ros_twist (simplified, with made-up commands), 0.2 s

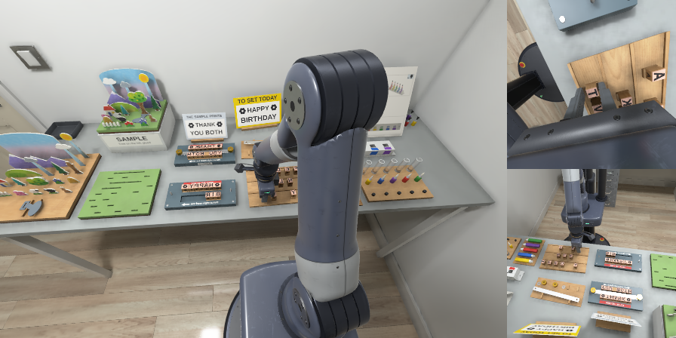R 408 82 35, 0 0 -100, 100 3 0, 29. Base. Camera 16 148 685, 62 -5 -78, -7 -100 0

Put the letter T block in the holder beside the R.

twist: {linear: {x: 0.003, y: 0.000, z: -0.016}, angular: {x: 0.00, y: 0.00, z: 0.00}}
gripper: {position: 0.029}
cmd_vel: {linear: {x: 0.000, y: 0.000}, angular: {z: 0.00}}
